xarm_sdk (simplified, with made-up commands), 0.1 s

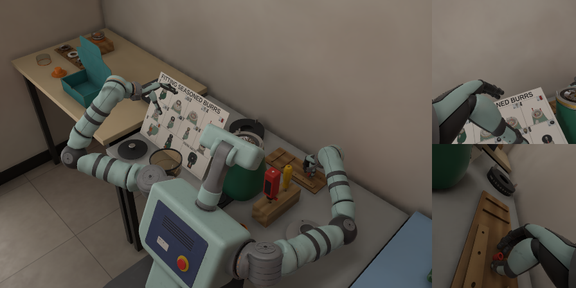R 695 -26 25, 0 0 -100, 49 87 0, 20, tips 13 22 104, 20 56 105, 5 55 105. L 332 398 332, 42 -45 -78, -91 -21 -37, 81, tips 13 10 103, 18 -89 104, 3 -89 105. Base. Camera -394 -603 1193, 53 54 -66, 72 -69 1
right.set_servo_cartesian([694.6, -26.1, 24.6, -179.9, 0.0, 150.5])
right.set_gripper_position(213)
right.move_thumb(12.8, 22.4, 104.0)
right.move_index(20.3, 55.8, 105.2)
right.move_middle(5.2, 54.7, 105.2)
left.set_servo_cartesian([331.6, 398.2, 331.5, -154.9, -30.0, -90.0])
left.set_gripper_position(850)
left.move_thumb(12.7, 10.3, 103.3)
left.move_index(17.8, -89.0, 104.3)
left.move_middle(3.4, -89.5, 105.3)
base.move(0.0, 0.0, 0.0)

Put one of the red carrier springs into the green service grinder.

right.set_gripper_position(141)
right.move_thumb(12.8, 25.3, 104.0)
right.move_index(20.3, 50.9, 105.2)
right.move_middle(5.2, 49.8, 105.2)
left.move_thumb(12.7, 10.2, 103.3)
base.move(-0.1, 0.0, 0.0)
